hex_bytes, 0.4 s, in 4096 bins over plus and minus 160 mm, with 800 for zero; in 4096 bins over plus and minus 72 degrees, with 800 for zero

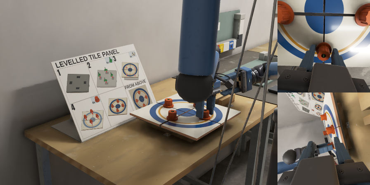R 349 458 1327, -92 18 -36, 17 98 6, 52. L 242 499 1150, 0 100 0, 79 0 61, 44. Base. Camera 579, 0 34 94, 100 0 0

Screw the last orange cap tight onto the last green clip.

8008008008008008007127FC7FC8038048024ABA0C800800800
